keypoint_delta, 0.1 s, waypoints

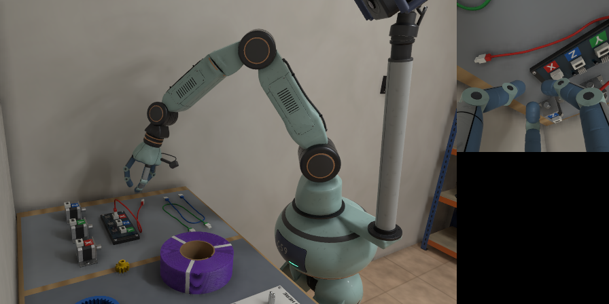R -270 446 1037, -32 95 -6, -55 -23 -80, 23, tips 0 -19 147, 17 10 146, -17 10 146. Base. Camera 552, 2 29 96, 100 -6 0

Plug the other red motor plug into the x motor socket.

R486507493524493558541520537t500501499i500500500m500500500 B500500500
